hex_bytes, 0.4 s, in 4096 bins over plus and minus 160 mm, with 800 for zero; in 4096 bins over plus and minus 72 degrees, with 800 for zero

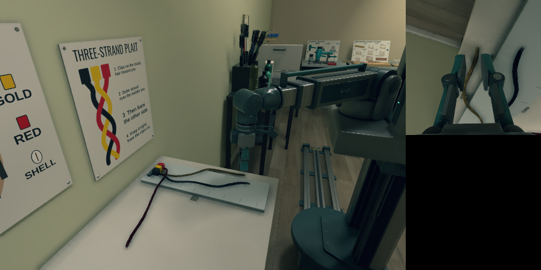R 133 446 684, 0 100 0, 2 0 -100, 21. Base. Camera 1271, -1 43 90, 100 2 0

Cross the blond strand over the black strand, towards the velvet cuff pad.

7C27F881D7F87F989AC84800800800
